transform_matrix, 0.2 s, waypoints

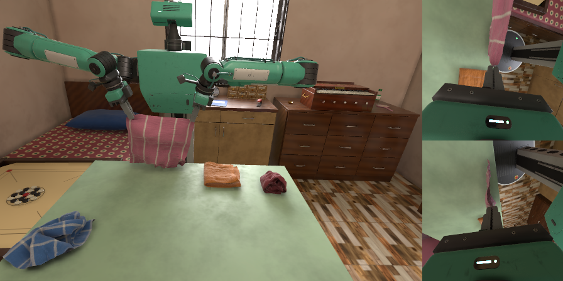R 401 -126 1036, -20 31 -93, -98 -1 21, 2. L 399 117 1034, -19 -32 -93, -98 0 20, 1. Base. Camera 1265 176 1320, -92 2 -40, 0 100 4
right matrix: -0.059 -0.978 -0.202 0.401 -0.951 -0.007 0.309 -0.126 -0.303 0.210 -0.929 1.036; gripper: 0.002
left matrix: 0.068 -0.979 -0.190 0.399 -0.949 -0.004 -0.316 0.117 0.309 0.202 -0.930 1.034; gripper: 0.001
base: 0.000 0.000 0.000

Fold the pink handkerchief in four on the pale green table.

right matrix: -0.057 -0.980 -0.192 0.479 -0.951 -0.005 0.308 -0.125 -0.303 0.200 -0.932 1.005; gripper: 0.005
left matrix: 0.066 -0.981 -0.182 0.477 -0.949 -0.005 -0.316 0.118 0.309 0.194 -0.931 1.004; gripper: 0.000
